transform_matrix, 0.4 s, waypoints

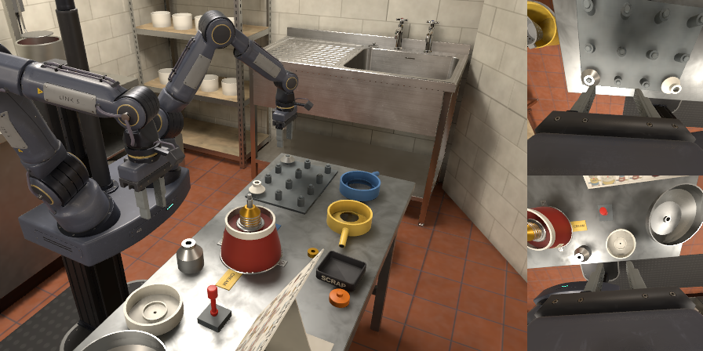R 402 -228 316, 0 0 -100, 1 -100 0, 40. L 355 528 146, 0 -1 -100, 1 -100 1, 70. Base. Camera 977 -809 839, -41 77 -50, 88 47 -1
right matrix: 1.000 0.006 0.001 0.402 0.006 -1.000 0.005 -0.228 0.001 -0.005 -1.000 0.316; gripper: 0.040
left matrix: 1.000 0.006 0.004 0.355 0.006 -1.000 -0.007 0.528 0.004 0.007 -1.000 0.146; gripper: 0.070
base: 0.000 0.000 0.000

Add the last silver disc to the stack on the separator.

left matrix: 1.000 0.007 0.005 0.336 0.007 -1.000 -0.001 0.601 0.005 0.001 -1.000 0.063
